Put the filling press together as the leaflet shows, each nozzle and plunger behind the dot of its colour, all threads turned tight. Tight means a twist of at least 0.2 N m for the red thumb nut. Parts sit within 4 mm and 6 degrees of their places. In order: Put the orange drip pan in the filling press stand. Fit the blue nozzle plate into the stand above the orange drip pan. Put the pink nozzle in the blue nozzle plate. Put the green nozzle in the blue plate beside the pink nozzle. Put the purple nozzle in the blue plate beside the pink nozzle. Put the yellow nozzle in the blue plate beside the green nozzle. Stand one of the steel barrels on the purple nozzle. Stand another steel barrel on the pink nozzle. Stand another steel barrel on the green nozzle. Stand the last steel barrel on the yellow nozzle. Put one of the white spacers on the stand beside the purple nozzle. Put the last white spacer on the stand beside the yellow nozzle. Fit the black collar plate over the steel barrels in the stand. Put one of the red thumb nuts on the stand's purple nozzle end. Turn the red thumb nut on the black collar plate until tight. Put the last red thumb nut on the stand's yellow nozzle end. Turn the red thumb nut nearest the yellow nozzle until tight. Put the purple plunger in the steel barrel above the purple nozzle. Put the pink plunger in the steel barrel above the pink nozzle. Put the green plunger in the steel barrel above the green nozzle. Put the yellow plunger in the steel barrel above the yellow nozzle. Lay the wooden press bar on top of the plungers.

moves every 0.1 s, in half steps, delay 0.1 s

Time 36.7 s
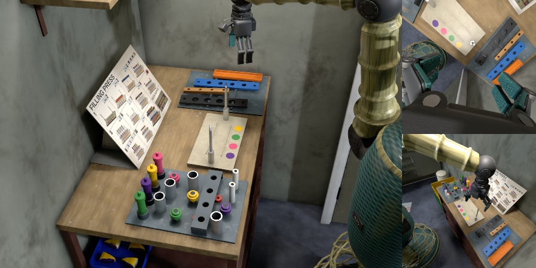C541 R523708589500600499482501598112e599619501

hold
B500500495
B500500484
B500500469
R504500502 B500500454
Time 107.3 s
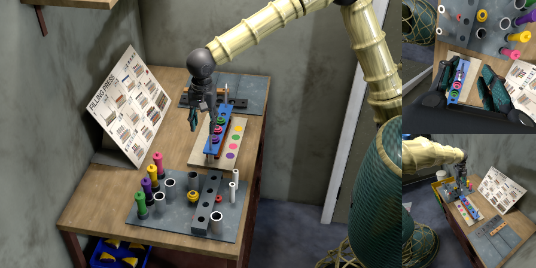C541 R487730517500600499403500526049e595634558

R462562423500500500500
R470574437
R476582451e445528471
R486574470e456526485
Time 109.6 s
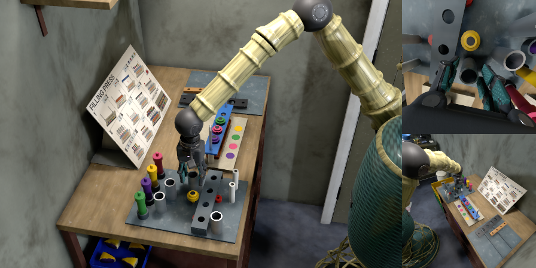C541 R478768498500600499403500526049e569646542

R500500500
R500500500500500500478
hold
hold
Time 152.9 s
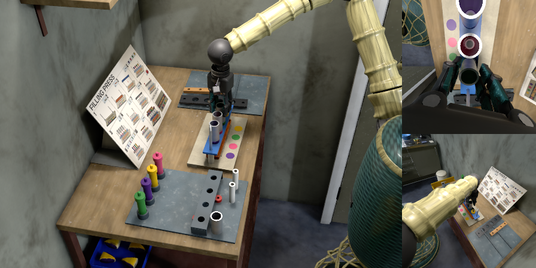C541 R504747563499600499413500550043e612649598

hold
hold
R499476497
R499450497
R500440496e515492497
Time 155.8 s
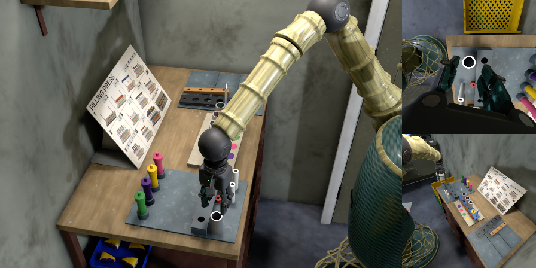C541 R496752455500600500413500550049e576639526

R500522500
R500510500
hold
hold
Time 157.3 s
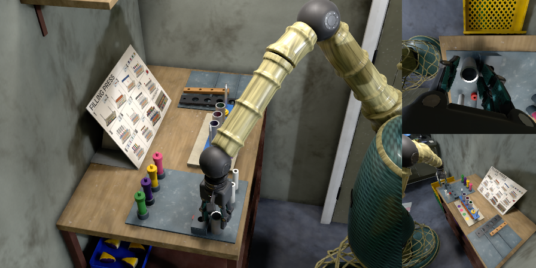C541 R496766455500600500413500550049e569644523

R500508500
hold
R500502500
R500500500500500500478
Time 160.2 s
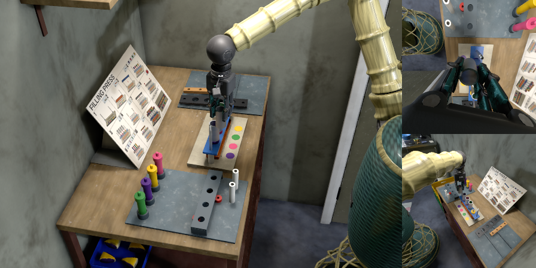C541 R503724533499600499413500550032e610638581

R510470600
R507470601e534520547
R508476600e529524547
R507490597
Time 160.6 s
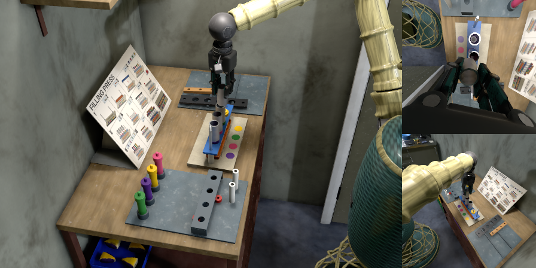C541 R505718555499600499413500550032e618642592

R507518581
R504548561
R502574535
R501588514e488524523
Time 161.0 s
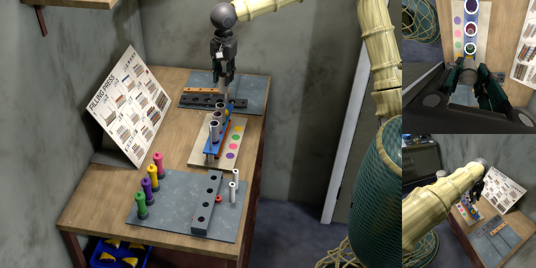C541 R507722573499600499413500550032e623647600

R501580503
R500560500
R501538498
R501522498
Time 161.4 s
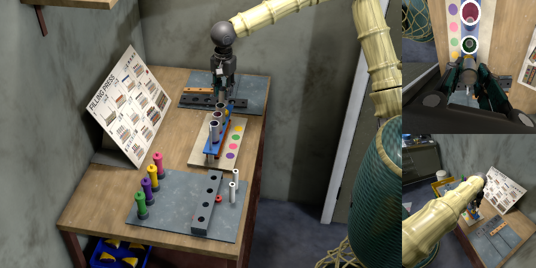C541 R507739576500600500413500550032e620651604

hold
hold
hold
hold
hold
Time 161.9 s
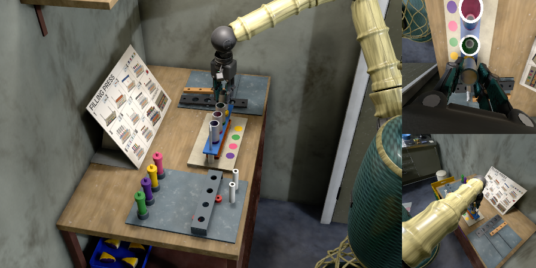C541 R507742576499600500413500550032e619652604

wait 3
R501508498
R501516498499500497500
R500520500
R500518500
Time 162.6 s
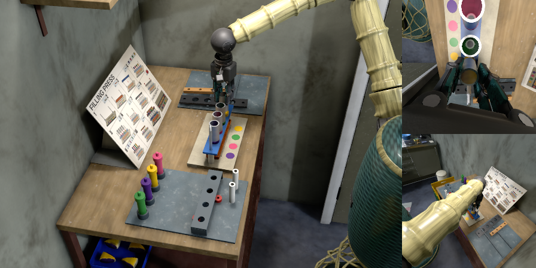C541 R507744575501600499413501550032e618652604

R501512498
R501508498
hold
hold
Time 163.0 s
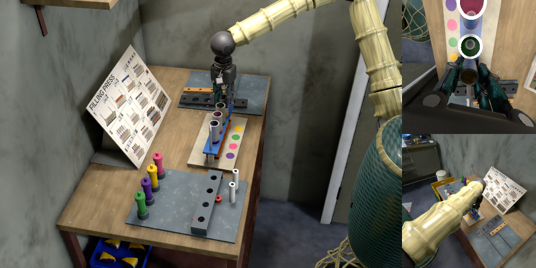C541 R507747576501600499413501550032e617653605

R501500498500500500510
hold
hold
hold
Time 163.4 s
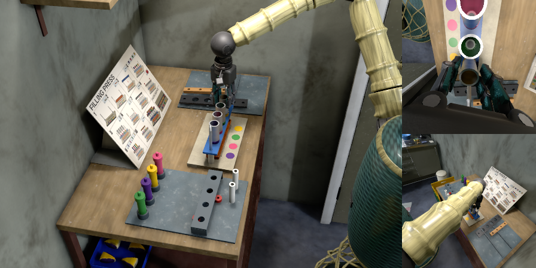C541 R507747575501600499413501550043e617653605

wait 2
R498476499
R498452499e513494500
R500442496
R502448492
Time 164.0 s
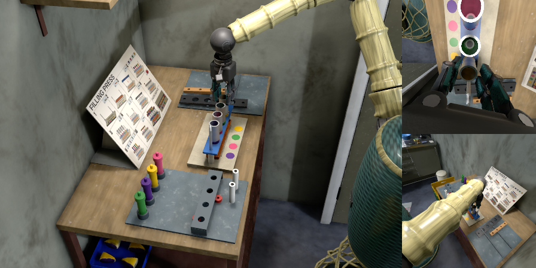C541 R507742575500600499413501550042e619652604

R502464471
R504480446
R506490421
R507494406e486476463
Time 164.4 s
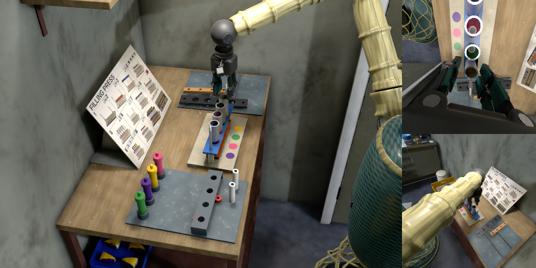C541 R508734569500600499413501550042e620648600

R507494397e483476459
R507498397500500500491e481474456
R507504397e477476454
R509514398e473478454
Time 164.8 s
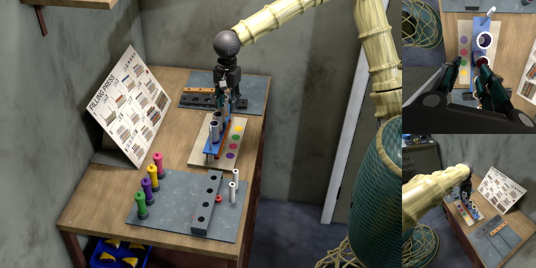C541 R509733550500600500413501550042e616642591

R507526402e468482454
R506536404e465486452
R507544406e461488450
R508548409e458490451
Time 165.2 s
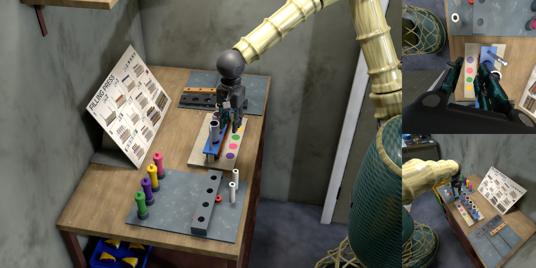C541 R511738526501600500413500550033e609638579

R506548412499500502500e457492450
R505548419
R504538432
R504528450
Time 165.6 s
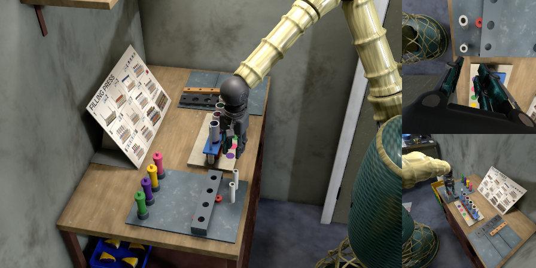C541 R513748507500600501413500550033e599636567

R504518468
R501512480
R500506491
hold
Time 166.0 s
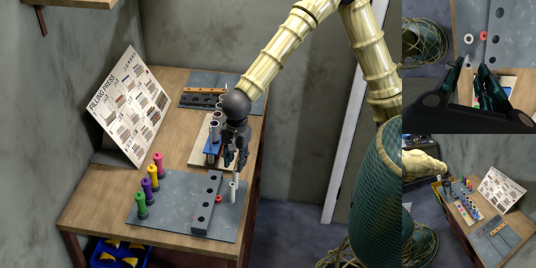C541 R513753499500600500413500550033e595635561

hold
hold
hold
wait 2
R501518498
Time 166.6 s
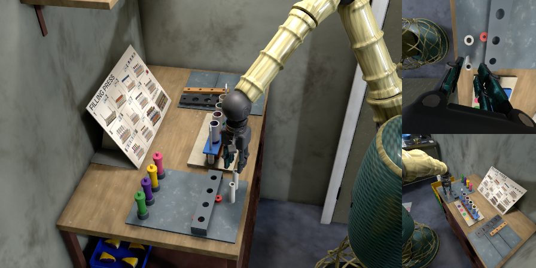C541 R513753498500600500413500550033e595635561

R502538496
R500544496
R501538498
R502528501
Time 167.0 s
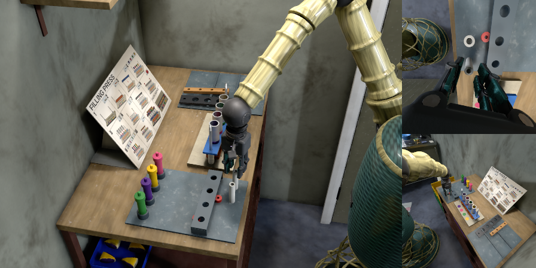C541 R513760498500600500413500550033e592636560

R500522500
R500514500
R500508500
hold
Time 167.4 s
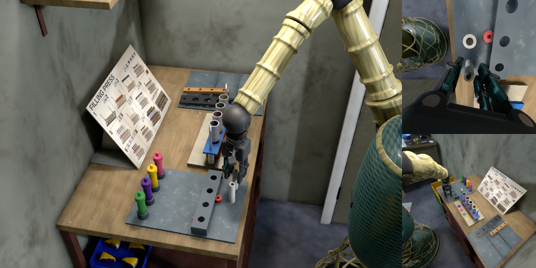C541 R513765498500600500413500550033e589637558

hold
R499500497500500500477
hold
R500500500
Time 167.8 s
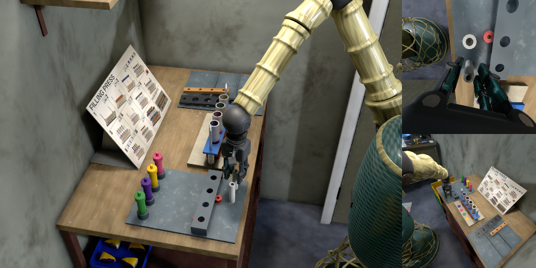C541 R513766498500600500413500550033e589637558

hold
hold
hold
hold
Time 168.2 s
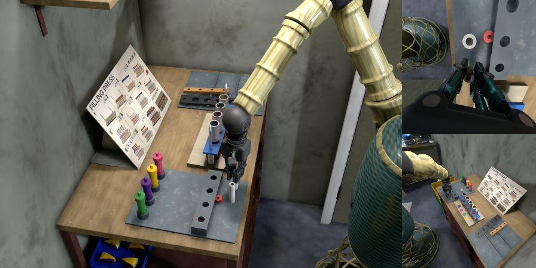C541 R513766498500600500413500550015e589637558

hold
R500476500
R500452500e526492516
R497426505e535490523
R492414511500498500500e539490525
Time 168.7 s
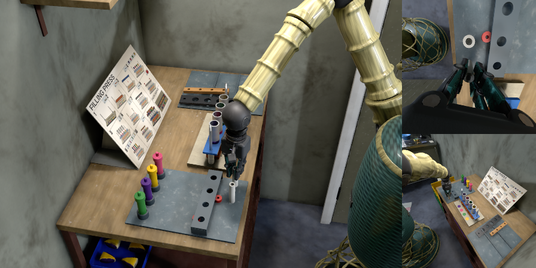C541 R513762498500600500413500550015e591637560

R484408521500496500500
R480412530500496500500
R471418541500494500500
R466424547500494500500
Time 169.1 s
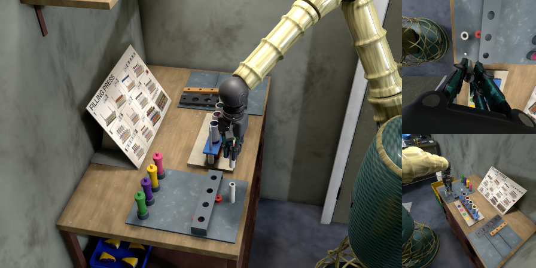C541 R511743502500600500413500548015e600635566

R463428553501494498500
R462432554501492498500
R462434554500492500500e501514528
R464438551502494501500e499512522
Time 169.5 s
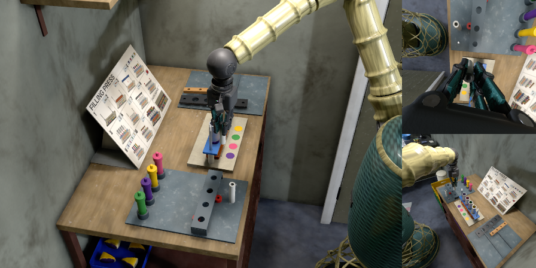C541 R502724514500600499410501543015e603636572

R470450543502494501500
R476464532
R482488525502496501500
R489510517
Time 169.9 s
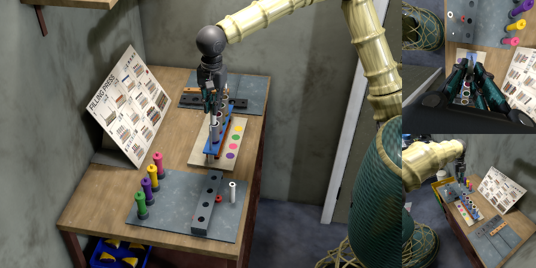C541 R496713524500600499408500539015e602639576

R494518508
R497514501
R501508498
hold
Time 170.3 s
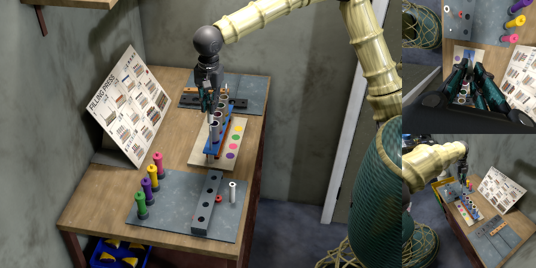C541 R494715527500600500408500538015e601640577

hold
hold
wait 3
R500502500498500499500
R499506502
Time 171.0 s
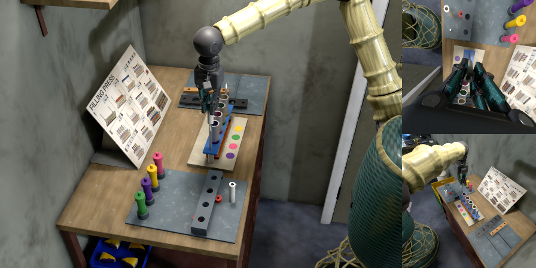C541 R494716526500600500408500538015e601640577

R499510502498500499500
R500510500
R500510500
R500510500
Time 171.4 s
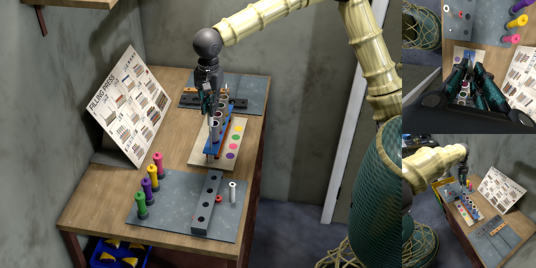C541 R494718527500600499408501538015e600641578

R500508500
R500506500
hold
hold
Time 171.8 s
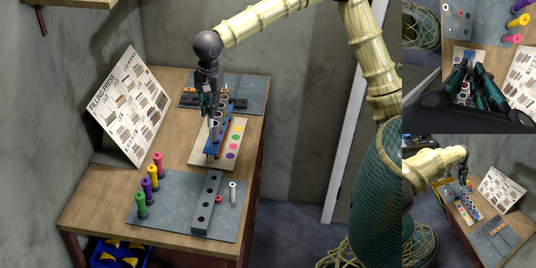C541 R494720527500600499408501538015e600641578

hold
R500518500
R501540498
R500552500
R500554500
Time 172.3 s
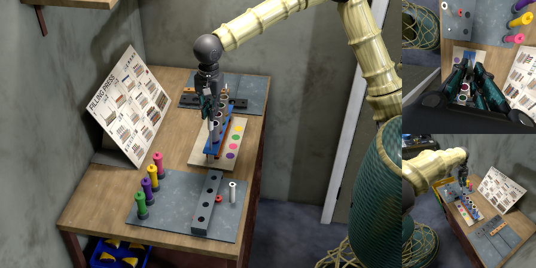C541 R494724527500600499408501538015e599641579

R501556498e483514511
R501556498
R502552501
R503548499
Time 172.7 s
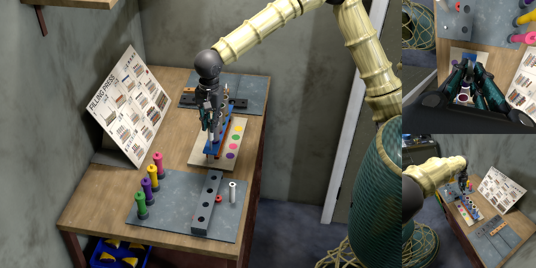C541 R494737527500600499408500538015e595644580

R502538501
R502526501
R502518501
R502512501
